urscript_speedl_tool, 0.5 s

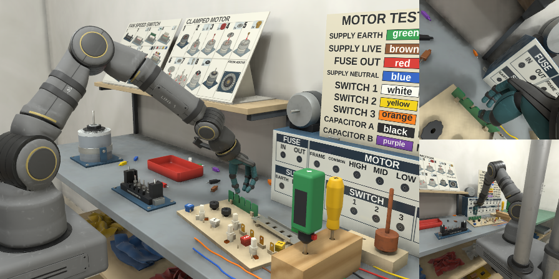R 85 374 1009, 0 100 0, 86 0 51, 14, tips 13 26 104, 20 52 106, 6 53 105. Base. Camera 442, 0 23 97, 100 0 0

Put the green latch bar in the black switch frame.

speedl(in_tool([-0.001, 0.003, 0.051, 0.00, 0.00, 0.00]), a=5)
rq_move(212)
set_thumb([0.000, 0.000, 0.000])
set_index([0.000, 0.000, 0.000])
set_middle([0.000, 0.000, 0.000])
set_base([0.000, 0.000, 0.000])
